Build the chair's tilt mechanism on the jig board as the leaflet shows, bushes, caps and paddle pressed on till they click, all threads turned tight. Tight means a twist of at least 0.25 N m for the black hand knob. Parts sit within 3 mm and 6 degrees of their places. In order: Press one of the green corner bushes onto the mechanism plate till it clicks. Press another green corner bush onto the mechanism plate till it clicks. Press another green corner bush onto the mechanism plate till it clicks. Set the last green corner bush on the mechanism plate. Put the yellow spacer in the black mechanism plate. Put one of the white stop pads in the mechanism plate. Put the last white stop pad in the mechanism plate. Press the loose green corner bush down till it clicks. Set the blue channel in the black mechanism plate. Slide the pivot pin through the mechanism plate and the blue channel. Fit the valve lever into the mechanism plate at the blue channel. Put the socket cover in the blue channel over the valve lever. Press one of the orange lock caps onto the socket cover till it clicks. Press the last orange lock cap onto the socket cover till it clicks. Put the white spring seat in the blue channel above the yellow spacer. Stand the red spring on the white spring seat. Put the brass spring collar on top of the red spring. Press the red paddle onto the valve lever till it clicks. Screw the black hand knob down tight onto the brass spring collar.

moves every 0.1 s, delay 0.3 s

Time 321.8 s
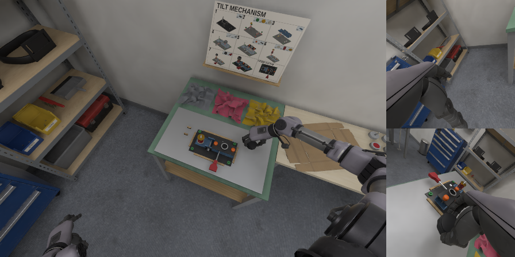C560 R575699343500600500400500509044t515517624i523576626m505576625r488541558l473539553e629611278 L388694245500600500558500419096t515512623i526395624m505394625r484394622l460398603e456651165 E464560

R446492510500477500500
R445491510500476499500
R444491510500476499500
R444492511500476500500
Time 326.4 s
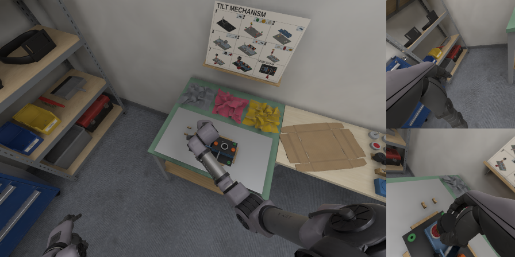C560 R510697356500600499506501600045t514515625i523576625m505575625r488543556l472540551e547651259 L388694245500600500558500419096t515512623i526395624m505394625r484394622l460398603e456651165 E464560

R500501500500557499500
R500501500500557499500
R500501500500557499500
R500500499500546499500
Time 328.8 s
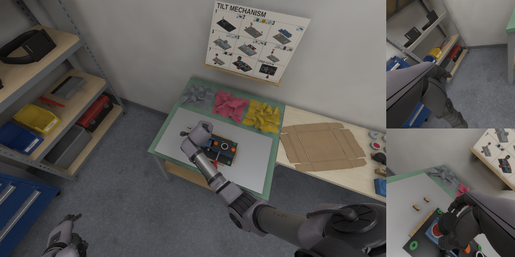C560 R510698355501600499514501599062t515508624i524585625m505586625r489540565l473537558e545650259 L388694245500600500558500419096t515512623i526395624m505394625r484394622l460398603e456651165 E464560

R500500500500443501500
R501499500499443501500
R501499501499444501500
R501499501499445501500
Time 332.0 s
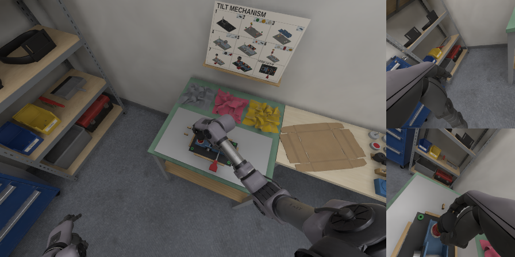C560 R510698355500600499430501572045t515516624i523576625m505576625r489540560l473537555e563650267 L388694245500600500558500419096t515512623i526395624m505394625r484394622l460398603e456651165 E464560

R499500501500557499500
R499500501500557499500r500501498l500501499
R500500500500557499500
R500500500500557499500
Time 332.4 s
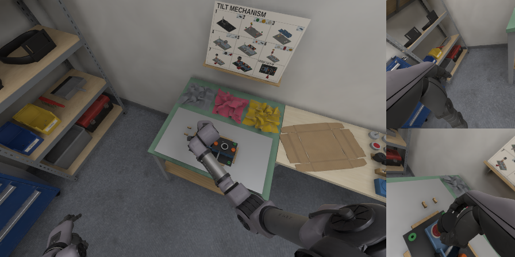C560 R510698356499600500505500600045t515516624i523577625m505576625r488541558l473538553e547651259 L388694245500600500558500419096t515512623i526395624m505394625r484394622l460398603e456651165 E464560

R499500500499556499500t501513499m500493499r500501500l500501499
R499500500499555499500
R499500500499554499500
R500499500498546499500
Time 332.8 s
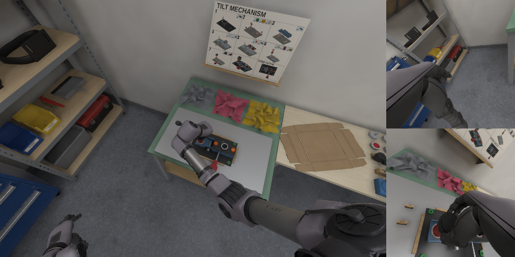C560 R511698356498600501578501562045t515516624i523576625m505576625r488542556l472539552e532644269 L388694245500600500558500419096t515512623i526395624m505394625r484394622l460398603e456651165 E464560

R500499499498525499500
R500499499499508500500t504512498m500492498
hold
hold
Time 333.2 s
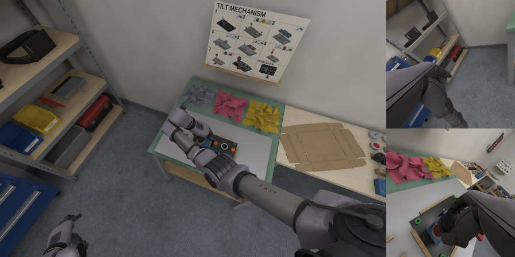C560 R511698356500600501600500491044t513517624i523576625m505576625r488543556l472540551e521627289 L388694245500600500558500419096t515512623i526395624m505394625r484394622l460398603e456651165 E464560

Rt501507499i500496499m500496499
R499499500500499500500t499501500i500499500m500499500
Rt499500500i500501500m500501500
R499500501500495500500t499499500m500501500
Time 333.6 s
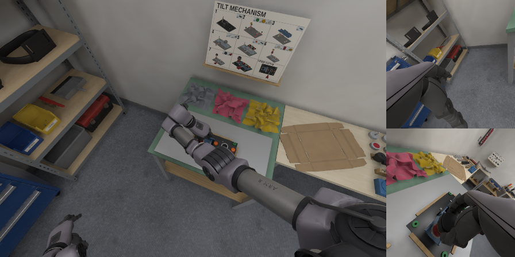C560 R511698356500600500599500484045t516516624i523577625m505576625r488543556l472540551e520625291 L388694245500600500558500419096t515512623i526395624m505394625r484394622l460398603e456651165 E464560

R499500501500477500500i500501500m500501500
R499500500500457500500t500499500i500501500m500501500
R500501497500447500500t500496500i500504500m500503500
R500501498500444500500t500492500i501507500m500507499r500498504l500499503
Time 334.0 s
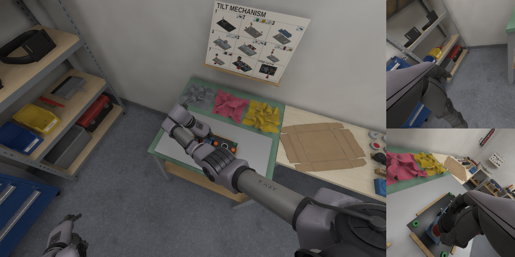C560 R511698356500600500599500487047t515515624i523578625m505578626r488543556l472540551e521626290 L388694245500600500558500419096t515512623i526395624m505394625r484394622l460398603e456651165 E464560

R500500500501444500500t500494500m500508499r500497506l500499504
R500500500501443500500m500504500r500497507l500499504
R501500499501443500500r500499506l500499505
R500500499501445500500m500498500l500499504
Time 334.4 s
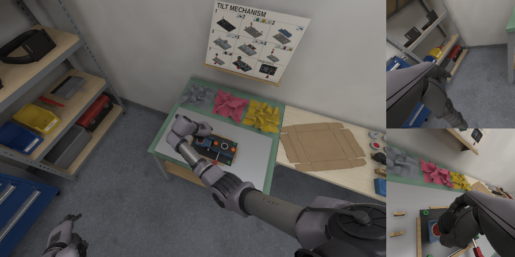C560 R510698356499600499584501555055t515512624i524582625m505582626r488542557l472540551e530642272 L388694245500600500558500419096t515512623i526395624m505394625r484394622l460398603e456651165 E464560

R500500500501444500500l500499504
R500500500500444501500m500499500r500500501
R501500500500445501500r500500501
R501500500500444501500
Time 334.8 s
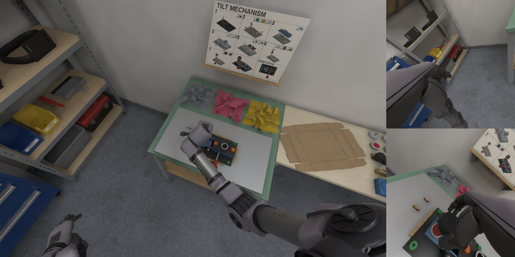C560 R510698356500600499515501599063t515508624i524585625m505586625r489540565l473538558e545650259 L388694245500600500558500419096t515512623i526395624m505394625r484394622l460398603e456651165 E464560

R500500500499444501500
R500499500499443501500
R500499500499444501500
R501499500499444501500
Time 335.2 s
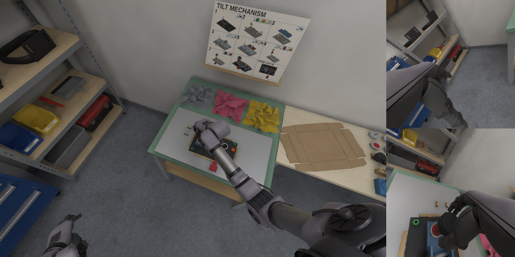C560 R510698355501600500437500577062t515508624i524585625m505585625r489540566l473538560e561651264 L388694245500600500558500419096t515512623i526395624m505394625r484394622l460398603e456651165 E464560

R501499500498443501500
R501499501498445501500
R500499501499448500500
R500499500499452500500
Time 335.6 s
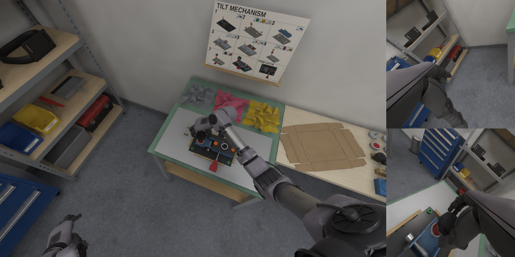C560 R511698355501600501400501504062t515508624i524585625m505585625r489540566l473538560e565644282 L388694245500600500558500419096t515512623i526395624m505394625r484394622l460398603e456651165 E464560

R500498499498465500500
R500498499498483499500
hold
hold
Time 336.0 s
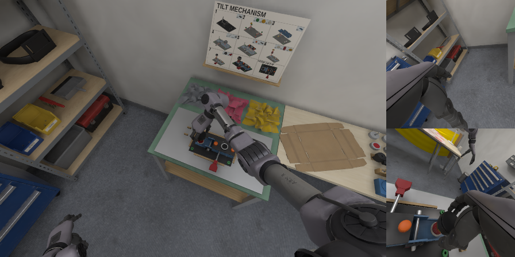C560 R511698356500600502426501433062t515508624i524585625m505585625r489540566l473538560e549630300 L388694245500600500558500419096t515512623i526395624m505394625r484394622l460398603e456651165 E464560

R500499500t500501500i500499500
R500499500500501500500t500504500i500496500m500496500
R500500500t500505500i500495500m500495500
R500501500500501500500t500505500i500495500m500495500
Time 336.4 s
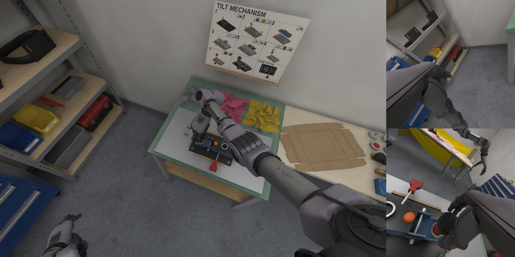C560 R511698355500600500437500423062t515508624i524585625m505585625r489540566l473538560e543625304 L388694245500600500558500419096t515512623i526395624m505394625r484394622l460398603e456651165 E464560

R500500500500501500500t500505500i500495500m500495500
R500499500500501500500t500504500i500495500m500495500
R500500500500505500500t500504500i500495500m500495500
R500501500500521500500t500499500i500495500m500495500
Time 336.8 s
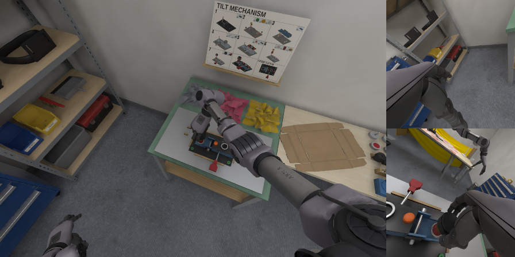C560 R511698355500600500436500423053t515512624i524581625m505581625r489540566l473538560e544625304 L388694245500600500558500419096t515512623i526395624m505394625r484394622l460398603e456651165 E464560

R500501500500538500500t500501500i500499500m500499500
R500500499500549500500t500507499i500496499m500498499r500500499l500500499
R500500500501553500500t501512499i500495499m500495498r500500497l500500497
R500500500501557501500t501513498i500494499m500494498
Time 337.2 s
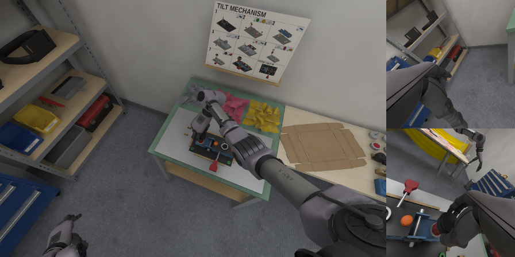C560 R511698355501600500426500433048t515514624i523577626m505576626r489540566l473538560e548629301 L388693245500600500558500419096t515512623i526395624m505394625r484394622l460398603e456651165 E464560

R499500500501556501500t501513498i499492499m500492498r500500497
R499500501500556501500r500500497l500500498
R499500501501557501500l500500498
R500500501501557500500r500500497l500500498
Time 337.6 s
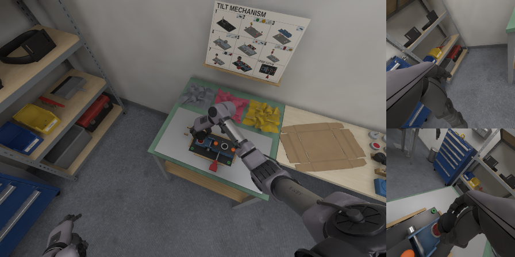C560 R511698355501600500400501504045t515516624i523576625m505576625r489540564l473538557e565643283 L388694245500600500558500419096t515512623i526395624m505394625r484394622l460398603e456651165 E464560

R500500501501557499500r500501497l500500498
R500500501501556499500
R500500500501556499500r500501497l500501498
R500500501500555499500
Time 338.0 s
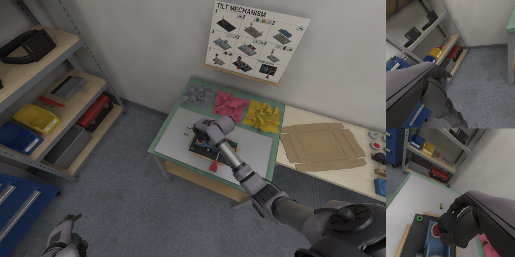C560 R510698355499600499436501577044t515516624i523576625m505576625r489540561l473538555e562651265 L388694245500600500558500419096t515512623i526395624m505394625r484394622l460398603e456651165 E464560

R500500501500556499500
R500500500500557498500r500501499l500501498
R500500500500555498500
R500500500500557499500
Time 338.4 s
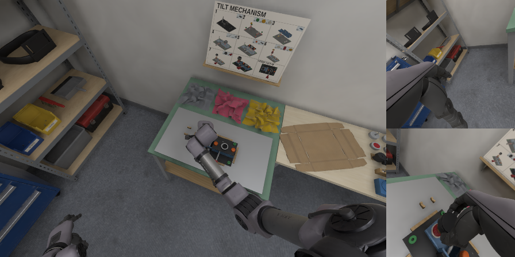C560 R510698356499600499514501599044t515516624i523576625m505576625r488541557l473538553e546650259 L388694245500600500558500419096t515512623i526395624m505394625r484394622l460398603e456651165 E464560

R500500500500556499500
R500500500499556499500
R499500500499553500500
R500499499499537500500
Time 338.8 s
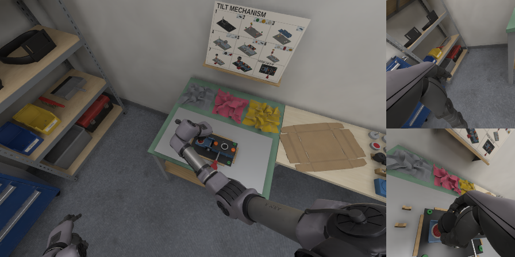C560 R511698356499600500583501556044t514516624i523576625m505576625r488542556l472539551e531642271 L388694245500600500558500419096t515512623i526395624m505394625r484394622l460398603e456651165 E464560

R499499499499517500500
hold
R499499500499500500500
hold
